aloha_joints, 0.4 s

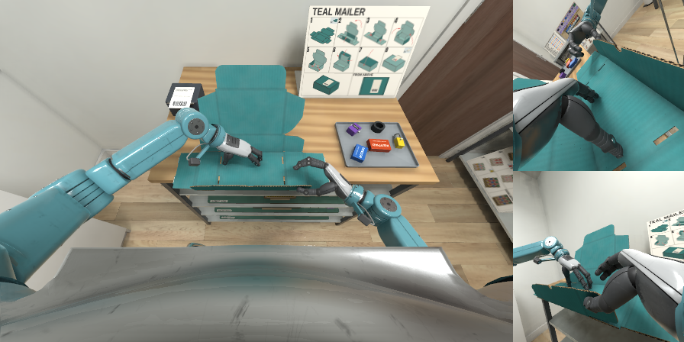R joints -15 28 -7 106 121 -41 -47, 352 -128 64, 6 92 -38, 89 12 44, 50, tips 14 18 124, 21 83 125, 4 82 125. L joints 45 28 -57 93 71 -63 -48, 440 50 15, 9 -3 -100, 1 100 -3, 96, tips 15 12 123, 21 -104 125, 4 -103 125. Torso joints 331. Base. Head 0 62. Camera 121 0 548, 47 0 -88, 0 -100 0
[0.787, 0.486, -0.988, 1.619, 1.231, -1.096, -0.830, 1.00, 0.015, 0.012, 0.123, 0.021, -0.104, 0.125, 0.004, -0.103, 0.125, -0.255, 0.489, -0.122, 1.850, 2.114, -0.717, -0.823, 0.52, 0.014, 0.018, 0.124, 0.021, 0.083, 0.125, 0.004, 0.082, 0.125, 0.331, 0.000, 0.000, 0.000, -0.001, 1.082]

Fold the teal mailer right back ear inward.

[0.779, 0.472, -1.002, 1.576, 1.225, -1.090, -0.851, 0.89, 0.015, 0.004, 0.125, 0.021, -0.104, 0.125, 0.003, -0.109, 0.126, -0.124, 0.620, -0.100, 1.610, 2.218, -0.908, -0.641, 0.58, 0.015, 0.011, 0.124, 0.021, 0.083, 0.125, 0.004, 0.083, 0.125, 0.330, 0.000, 0.000, 0.000, -0.002, 1.082]
